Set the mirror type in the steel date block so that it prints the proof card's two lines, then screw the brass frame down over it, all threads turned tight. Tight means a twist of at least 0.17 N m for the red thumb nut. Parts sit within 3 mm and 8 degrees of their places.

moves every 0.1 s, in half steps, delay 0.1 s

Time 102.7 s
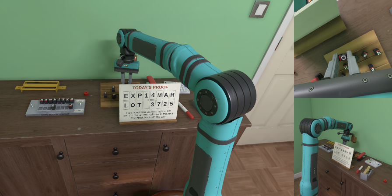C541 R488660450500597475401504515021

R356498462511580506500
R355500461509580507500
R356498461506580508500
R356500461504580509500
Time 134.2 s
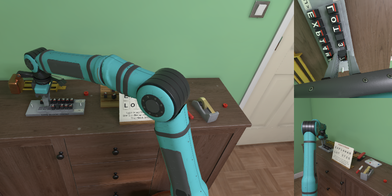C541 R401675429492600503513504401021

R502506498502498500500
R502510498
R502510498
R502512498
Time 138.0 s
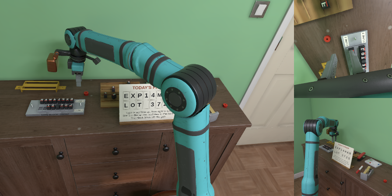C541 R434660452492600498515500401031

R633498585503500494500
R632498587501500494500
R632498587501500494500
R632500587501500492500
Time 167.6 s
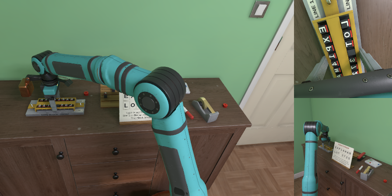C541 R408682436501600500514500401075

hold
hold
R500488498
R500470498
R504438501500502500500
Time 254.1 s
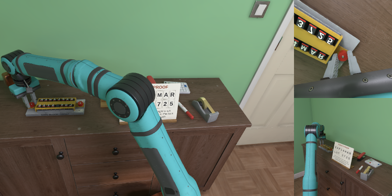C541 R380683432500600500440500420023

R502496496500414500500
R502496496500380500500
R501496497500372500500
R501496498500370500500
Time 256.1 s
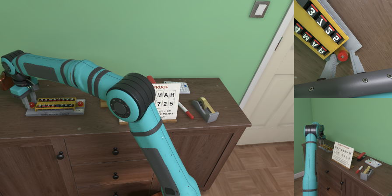C541 R380683432500600500467500406033

R502496500500370500500
R502496498500372500500
R503498499500386500500
R501498498500456500500
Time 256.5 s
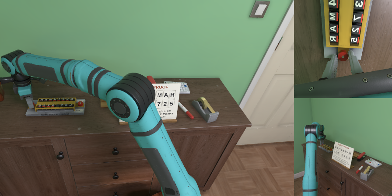C541 R380682432500600500541500409028

R501496498500538500494
R501496499500600500500
R501496498500624500500
R501496498500630500500
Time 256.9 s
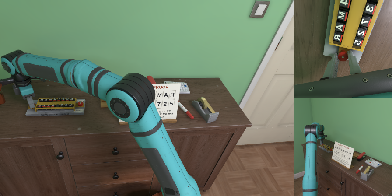C541 R380683432500600500550500413024

R503496499500630500496
R502496498502630500500
R502496498502614500500
R501496498502544500500
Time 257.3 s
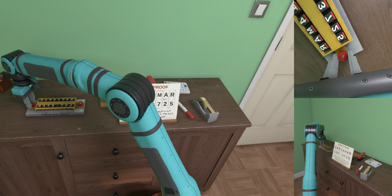C541 R380683432500600500475500403024

R501496497500462500510
R501496497500400500504
R502496499500376500500
R502498500500370502500
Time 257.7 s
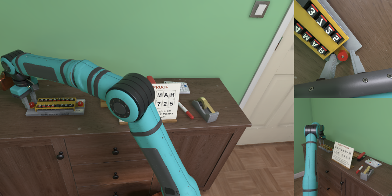C541 R380682432500600500475500403034

R502496498500370500500
R502496498500370500500
R503496499500386500500
R503498499500456500500
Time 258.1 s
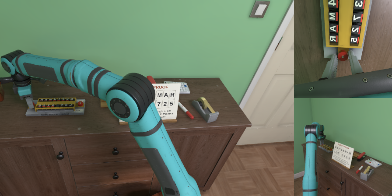C541 R380682432500600500550500413028

R501496498500540500493
R501496499500600500500
R501496498500624500500
R501496498502630501500
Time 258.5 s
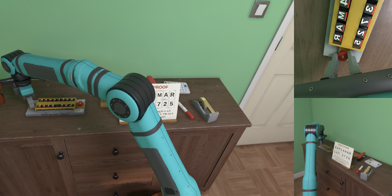C541 R380682432500600500557500418023

R503496499502630501500
R502496498502630500500
R502496498500614500500
R501496498500544500500
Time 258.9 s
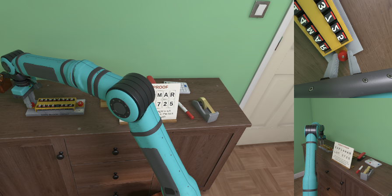C541 R380683432501600500484500401023

R501496497501462502505
R501496497501400502500
R501496497500376500500
R502498500500370500500
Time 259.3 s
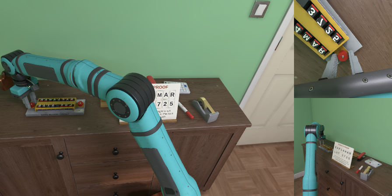C541 R380682432500600500475500403028

R502498500500370500500
R502498498500370500500
R503496499500386500500
R501496498500456500500
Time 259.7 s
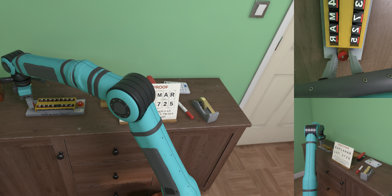C541 R380683432500600500550500413028

R501496498500538500494
R501496499500600500500
R501498498500624500500
R501498498500630500500
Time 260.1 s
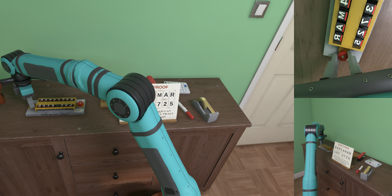C541 R380682432500600500550500413024

R503496499500630500500
R502496498500630500496
R502496498500622500500
R501496498500586500500
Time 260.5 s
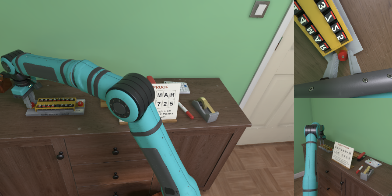C541 R380683432501600500475500403024

hold
R502496496501514502500
hold
hold
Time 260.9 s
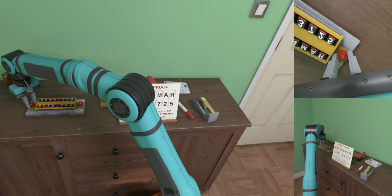C541 R380683432500600500441500419024

hold
R502496499500500500500
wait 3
R502496496500456500510
R502496496500414500504
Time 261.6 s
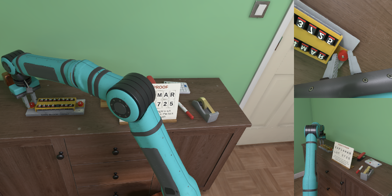C541 R380683432500600500441500419024

R502496496500380500500
R502498499500372500500
R502498500500372500500
R502498500500372500500
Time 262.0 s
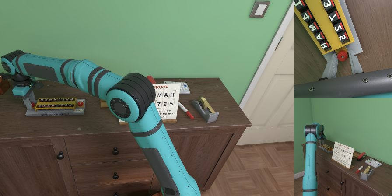C541 R380683432500600500504500400028

R502496498500372500500
R501496498500384500500
R501496498500456500500
R501496498500538500493
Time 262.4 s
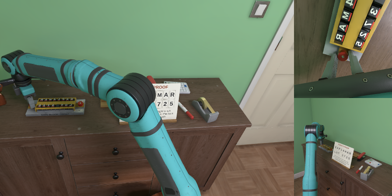C541 R380682432500600500569500428028

R501496499500600500500
R501496498500624500500
R503496499500630500500
R503496499500630500500
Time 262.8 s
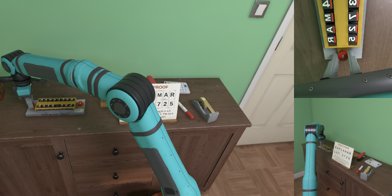C541 R380683432500600500523500403023

R502496498500630500500
R502496498502614500500
R501496498502544500500
R501496497500462500505
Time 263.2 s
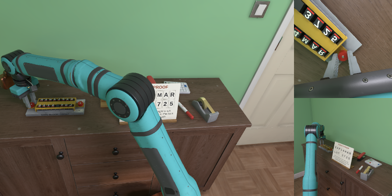C541 R380683432500600500458500409023

R501496497500400500500
R502496499500376500500
R502498500500370500500
R502496498500370500500
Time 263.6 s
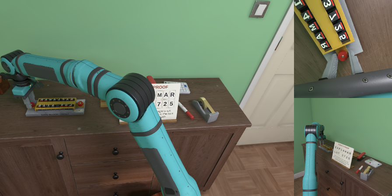C541 R380682432500600500504500400028

R502498498500370500500
R503496499500386500500
R503496499500456500500
R501496498500538500494
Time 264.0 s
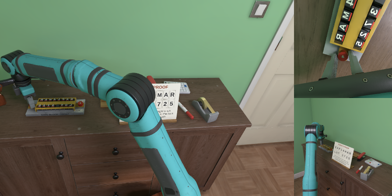C541 R380683432500600500564500423028

R501496499500600500500
R501498498500624500500
R501498498500630500500
R501498498501630503496
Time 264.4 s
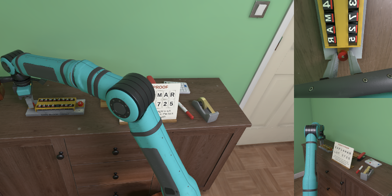C541 R380682432501600500523500403024

R502498498502630502500
R502498498502622502500
R501496498500586500500
R501496497500546500500
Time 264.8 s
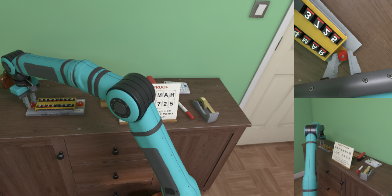C541 R380682432500600500451500413024

hold
hold
hold
R500496497500500500510
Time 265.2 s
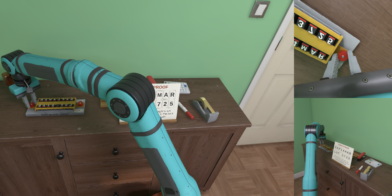C541 R380682432500600500441500419024

R500496497500500500504
R502496499500492500500
R504496499500458500500
R503498498500416500500
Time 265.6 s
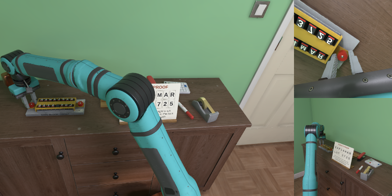C541 R380682432500600500443500418028

R502498499500386500500
R501498497500374500500
R502496500500372500500
R502496498500370500500
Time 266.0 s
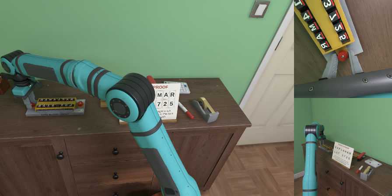C541 R380683432501600500504500400028

R502496498500370500500
R501496498500378500500
R501496498500414500500
hold
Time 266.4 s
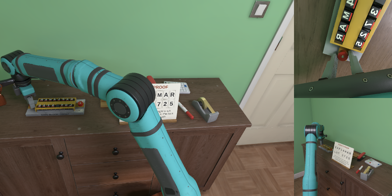C541 R380683432500600501571500429028

hold
R502498499500498500472
hold
hold
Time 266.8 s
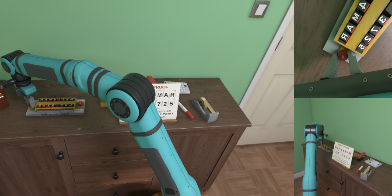C541 R380683432500600500579500438024

hold
R502496499500502500500
R502496499500516500500
R502496499500532500500
R502496499500544500500
R501496499500546500500
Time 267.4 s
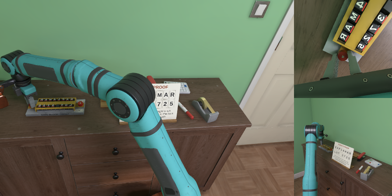C541 R380683432500600500574500433024

R501496499500546500500
R501496498500548500500
R503496500499548502500
R503496499499548502500
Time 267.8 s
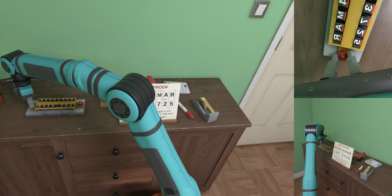C541 R380683432500600500553500415024

R503496499500546500500
R503496499500548500500
R503496499500548500500
R502496499500548500500
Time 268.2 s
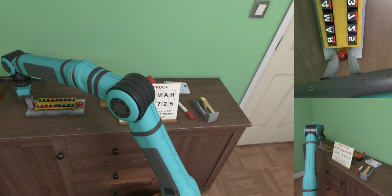C541 R380683432500600500527500404024

R502496498500546500500
R502496498500546500500
R502496498500548500500
R502496498500546500500
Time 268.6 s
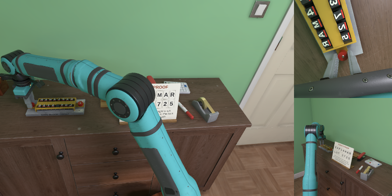C541 R380683432500600500500500400024

R502496498500538500500
R504496497500528500500
R504496497500520500500
R503496497500518500500
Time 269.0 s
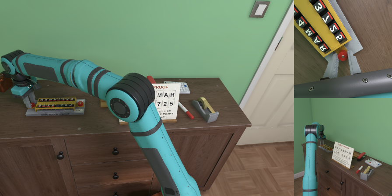C541 R380683432500600500477500403024

R503496497500518500500
R503496497500518500500
R503496497500516500500
R503496497500516500500
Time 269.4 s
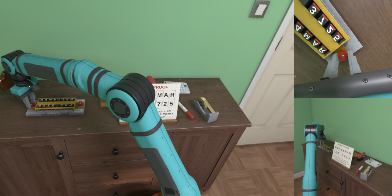C541 R380683432500600500468500405024

R503496497500516500500
R503496497500518500500
R502496499500496500500
hold
